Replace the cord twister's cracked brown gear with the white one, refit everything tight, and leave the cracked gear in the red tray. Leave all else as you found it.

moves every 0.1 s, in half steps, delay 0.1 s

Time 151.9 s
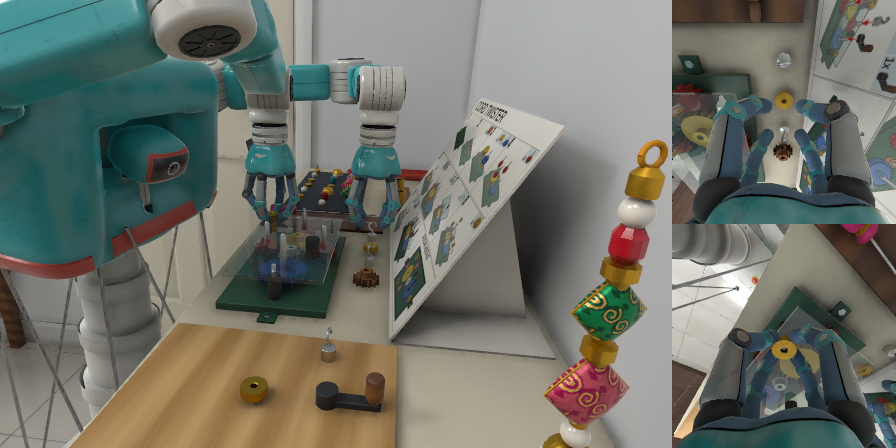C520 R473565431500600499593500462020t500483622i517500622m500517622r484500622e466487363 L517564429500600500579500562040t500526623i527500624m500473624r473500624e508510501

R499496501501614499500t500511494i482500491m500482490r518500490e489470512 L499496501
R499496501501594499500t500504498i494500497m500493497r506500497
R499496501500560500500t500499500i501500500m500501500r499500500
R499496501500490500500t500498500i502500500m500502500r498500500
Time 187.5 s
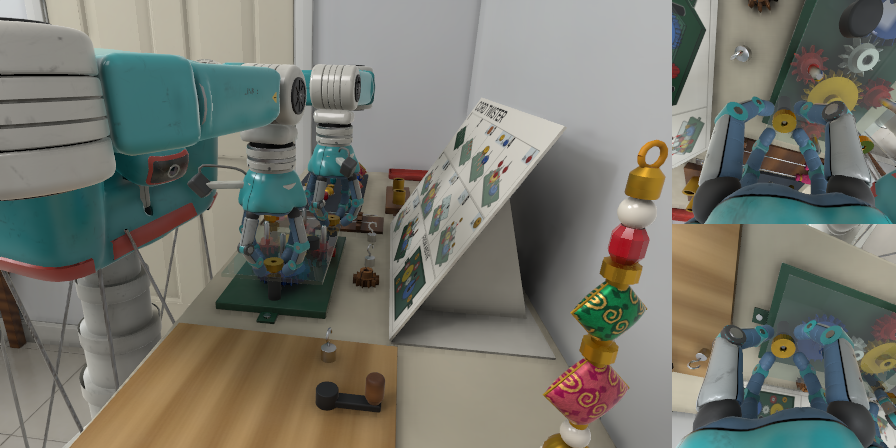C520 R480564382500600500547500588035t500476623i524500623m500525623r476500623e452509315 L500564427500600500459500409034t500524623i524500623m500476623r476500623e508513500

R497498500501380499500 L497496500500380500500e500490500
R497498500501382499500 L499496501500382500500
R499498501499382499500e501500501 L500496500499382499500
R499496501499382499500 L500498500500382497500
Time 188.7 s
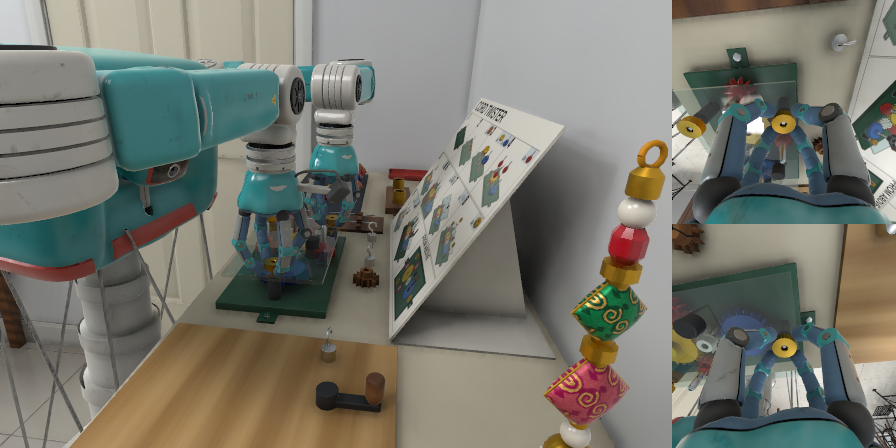C520 R480564382500600500418500442026t500481623i521500624m500520623r480500623e452512315 L500564427500600500577500564026t500519623i520500623m500480623r481500623e508510500

R499496501500434500500t500503498i494500497m500495497r504500498 L499496501501434499500t500501500i496500500
Rt500509495i485500492m500485492r513500493 Lt500497499i497500499m500505498r504500499
R499498501501496499500t500515491i477500485m500477485r521500487 Lt500490495i488500494m500515492r514500494
Rt500516491i475500485m500476485r522500487 Lt500486493i483500490m500519489r519500490
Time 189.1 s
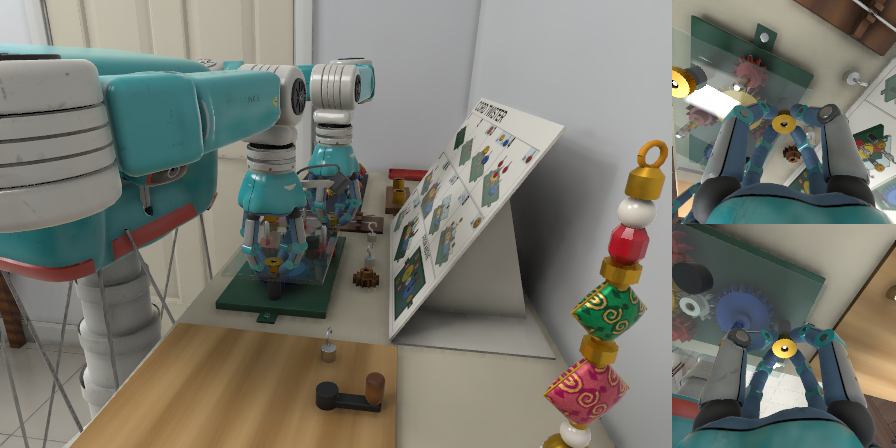C520 R480565382499600500447500415021t500483622i518500623m500517623r484500622e453513315 L500564427500600500547500589023t500518623i518500623m500482624r481500623e508510500

Rt500513493i480500488m500480488r518500490 Lr517500491
R499494501499508499500t500512494i481500490m500481490r517500491 L499496501499508499500t500486493i481500490m500521488r519500490
R499494501500548500500t500516491i475500485m500475485r523500486 L499496501500546500500t500484491i478500487m500525485r523500487
R499494501500590500500i476500485m500476485r522500487 L499496501500588500500t500483490i477500486m500526484r524500486
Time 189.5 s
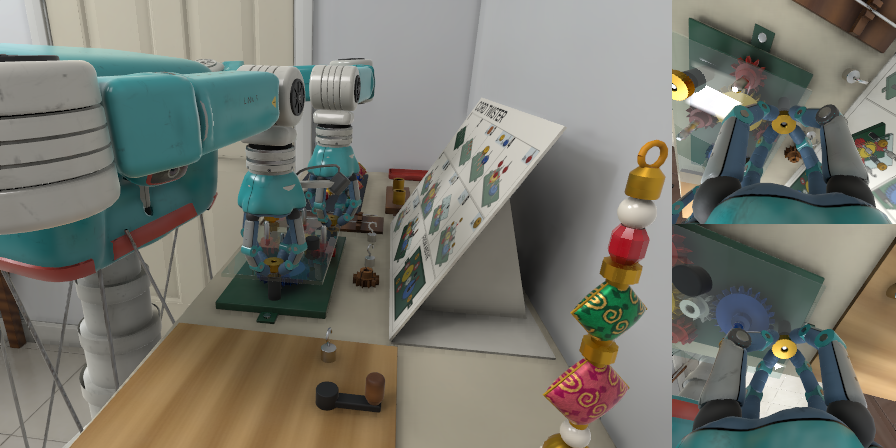C520 R480565382500600500442500419020t500483622i517500622m500517622r484500622e452513315 L500564427500600500553500585020t500516622i516500622m500483623r483500622e508510500

R499494501500610500500 L499496501500610500500
R499494501499616501500e501492501 L499496501500616500500
R499494501500620500500 L497496500500620500500
R497494500500620500500 L497496500500620500500t500482490i476500485m500528482r525500484
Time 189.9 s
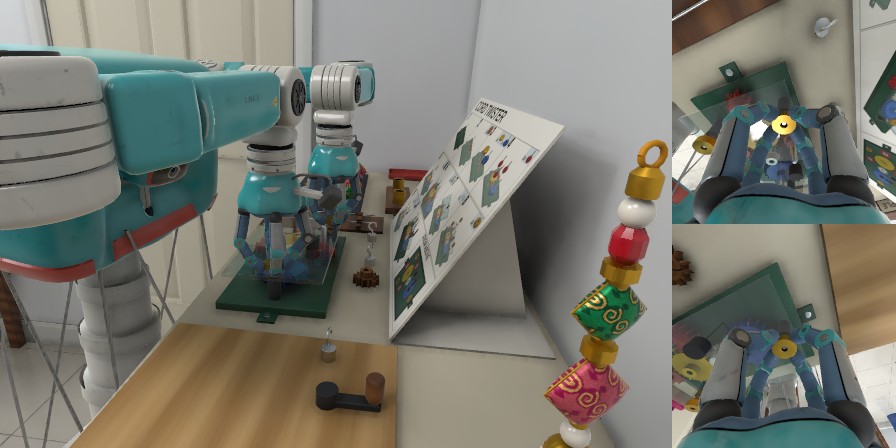C520 R480565382500600500401500487020t500483622i517500622m500517622r484500622e453513315 L500564427500600500598500520020t500516622i516500622m500483623r483500622e508511500

R497494500500620500500 L497496500500620500500
R497496500499620501500 L497496500500620500500
R497494500499618501500e502488504 L497496500500620500500
R496494502500618500500 L499496501500618500500
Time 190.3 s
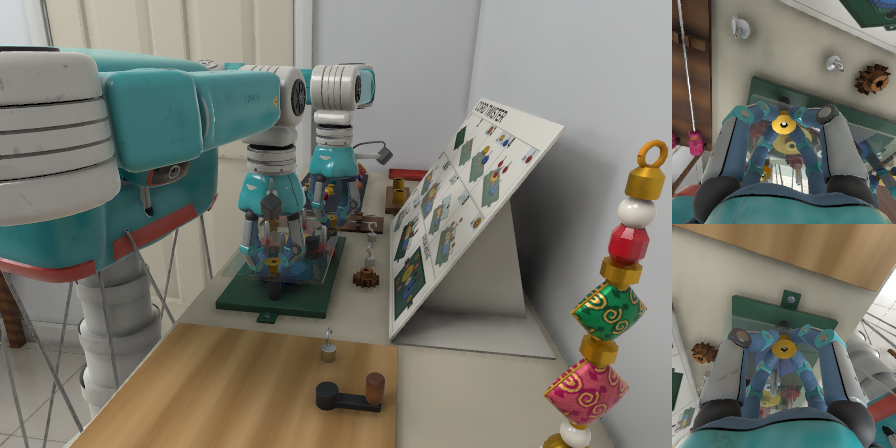C520 R480565381500600500436500577020t500483622i517500622m500516622r484500622e453512315 L500564427500600500569500428019t500516622i516500622m500483623r483500622e508512500

R496496502500620500500t500517490i474500484m500474484r523500485 L499496501500620500500t500483490i477499486m501526484r524499486
R496494502500618500500t500520488i471500481m500472481r526500482 L499496501501618499500
R496494502500618500500t500522486i469500478m500469477r529500479 L497496503500618500500
R496494502500620500500t500523485i468500476m500468476r531500478e499488499 L497496503500620500500t500482489i476499485m501527482r526499484
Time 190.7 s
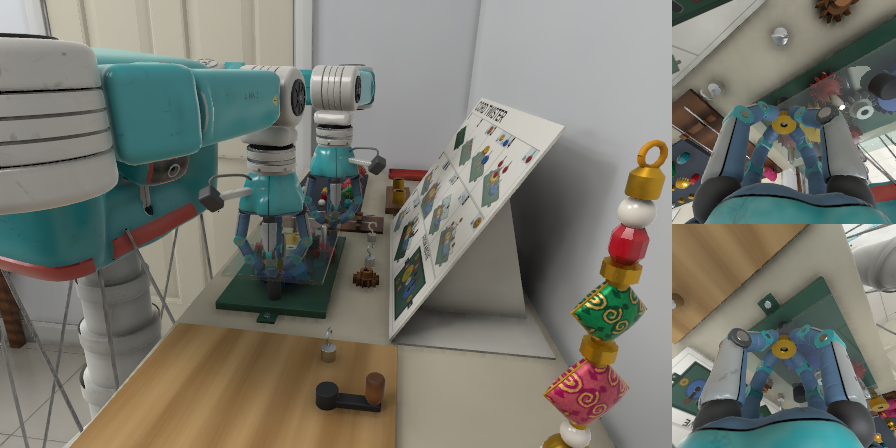C520 R480565381500600500509500600019t500484622i517500622m500516622r484500622e452511315 L500564427500600500498500400020t500516622i516500622m500483623r483500622e508513500

R497494503501620501500 L499496501500620500500t500479487i473499482m501530479r528499481
R497494503501620501500 L499496501500620500500t500477485i470499479m501533476r531499478
R497494503500618500500 L499496501500618500500t500476484i469499477m501534474r532499476
R497494503500618500500 L499494501500618500500i469499477m501534474r532499476
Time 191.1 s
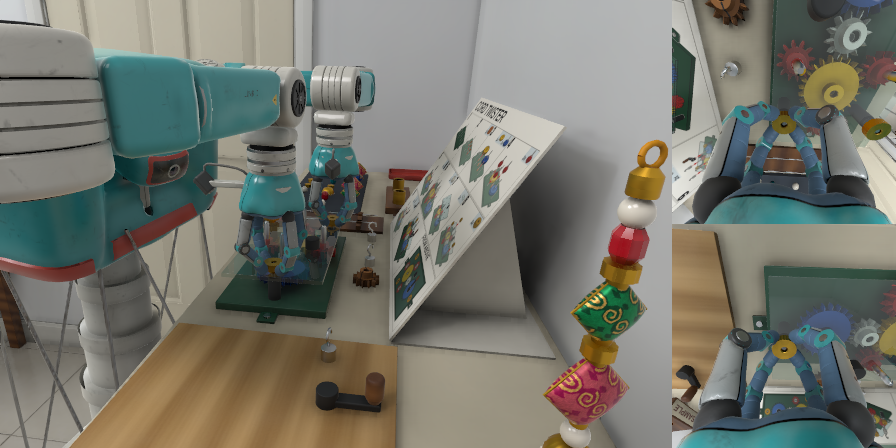C520 R480565381500600500584500555019t500484622i517500622m500516622r484500622e452510315 L500564427500600500421500439019t500516622i516500622m500483623r483500622e508514500

R497494503500618500500 L499494501501618499500i469499477m501534474r532499476
R497494503500618500500 L499496501500618500500
R497494503500618500500e499488499 L499494501500618500500
R497494503500620500500 L499494501500620500500t500479487i472499481m501531478r530499480e500494500
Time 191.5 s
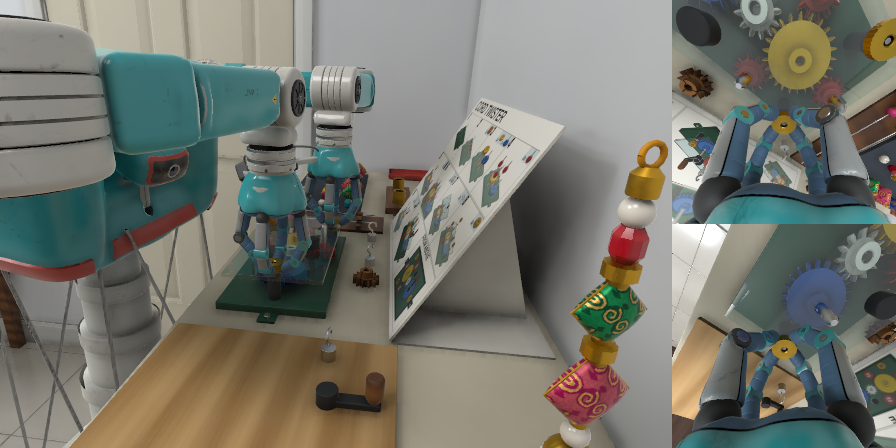C520 R480565381500600499595500470019t500484622i517500622m500516622r484500622e452509315 L500564427500600500403500523019t500516622i516500622m500483623r483500622e508515500

R497494503500620500500 L499494501500622500500t500482490i476499486m501527483r525499485
R497494503501618499500t500517490i474500484m500474483r524500485 L499496501500618500500t500485492i480499489m501522487r521499488
R497494503501616499500t500506497i490500496m500490496r509500496 L499496501500616500500t500495498i493500497m500508497r508500497
R499494501500604500500t500499500i501500500m500501500r499500500 L499496501500602500500t500501500i500500499m500499500r499500500
